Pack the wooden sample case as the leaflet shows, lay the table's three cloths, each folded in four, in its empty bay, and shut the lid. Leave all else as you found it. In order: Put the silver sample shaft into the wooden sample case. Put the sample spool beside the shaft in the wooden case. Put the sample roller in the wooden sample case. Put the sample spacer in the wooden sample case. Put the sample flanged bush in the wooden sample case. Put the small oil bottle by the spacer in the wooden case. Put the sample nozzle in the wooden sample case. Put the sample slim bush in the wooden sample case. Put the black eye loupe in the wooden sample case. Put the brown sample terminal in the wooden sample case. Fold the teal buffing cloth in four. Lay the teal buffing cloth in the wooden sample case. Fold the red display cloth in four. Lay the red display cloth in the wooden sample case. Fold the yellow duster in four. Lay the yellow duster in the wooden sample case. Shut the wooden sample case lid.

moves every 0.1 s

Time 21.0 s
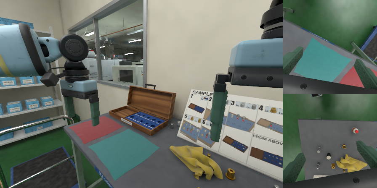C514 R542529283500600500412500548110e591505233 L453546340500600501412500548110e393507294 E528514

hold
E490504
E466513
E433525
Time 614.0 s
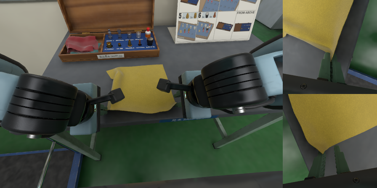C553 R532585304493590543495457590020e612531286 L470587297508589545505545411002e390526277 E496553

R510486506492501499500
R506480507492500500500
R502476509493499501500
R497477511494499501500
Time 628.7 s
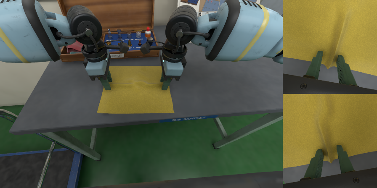C553 R523589326495600500499500600030e596536295 L469589327505600500502500400030e402530285 E496553

L500503499500500500496
R501503500500500500497
L500503500499500500497
hold
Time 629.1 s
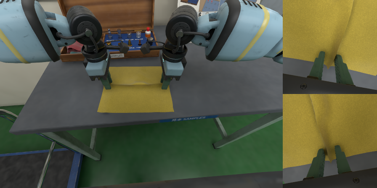C553 R523589326494600500499500600023e596536295 L469589327505600500502500400023e402530285 E496553

hold
R500503500500500500490 L500503500500500500490
R500503500500500500490 L500503500500500500490
R500503501500500500493 L500503500499500500493
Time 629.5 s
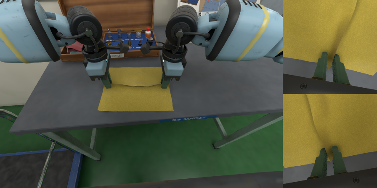C553 R523589326494600500499500600013e596536295 L469589327505600501502500400013e402530285 E496553

R500503501500500500493 L500503500499500500494
R500503501500500500495 L500503499499500500495
hold
hold
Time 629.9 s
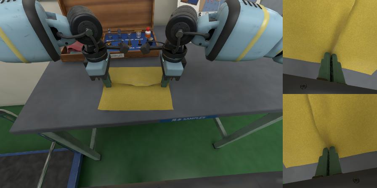C553 R523589326494600500499500600002e596536295 L469589327505600500502500400003e402530285 E496553

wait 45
R501500501 L500500500500500500500
R501498501501499500500 L500497500
R500493501 L500493500501500500495
R500488501501499500500e500490499 L500488499502500500500
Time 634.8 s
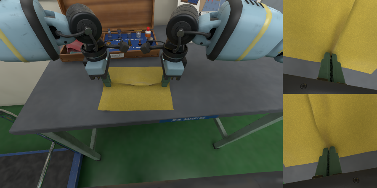C553 R523589325495600501498499600002e596535295 L469588326505600500502500400002e402529284 E496553

R501483501502499500500 L500484499502499500500
R501481502502499500500 L500482499502499500500
R501480502502499500500 L500481499502499500500
R500480503502499500500 L500480499503499500500
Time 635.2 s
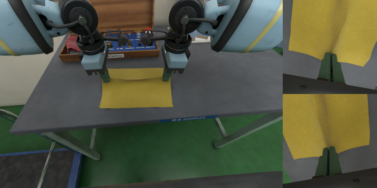C553 R523581326494600504497496600002e597531294 L469581326505600504503504400002e401526283 E496553

R501480503503499500500 L500480500
R501480505503499500500 L500480502502499501500e503486498
R500482507503499500500 L501482505503499501500
R500484508503499500500 L500484507503499500500
